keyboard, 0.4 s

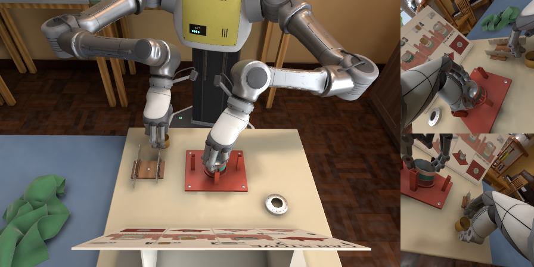R -101 631 577, -1 100 -3, -21 -3 -98, 45, tips 14 20 134, 25 81 135, 7 81 135, -11 43 71. L 54 604 479, -2 100 0, 53 1 85, 46, tips 13 -19 134, 25 -80 136, 7 -81 135, -11 -46 60. Camera 667, 1 73 68, 100 -2 0

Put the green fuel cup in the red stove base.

L> a1 f16 x15
